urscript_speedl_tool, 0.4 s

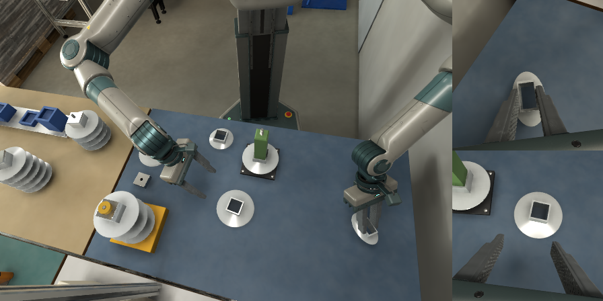R -136 752 281, 41 90 -13, -32 1 -95, 80. L 349 801 145, 18 87 -47, -93 0 -37, 29. Camera 875, -9 88 46, 100 10 0

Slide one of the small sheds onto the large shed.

speedl(in_tool([0.000, 0.000, 0.000, 0.00, 0.00, 0.00]), a=5) # right
rq_move(96) # right
speedl(in_tool([-0.091, 0.102, -0.197, -0.15, 0.01, 0.25]), a=5) # left
rq_move(218) # left
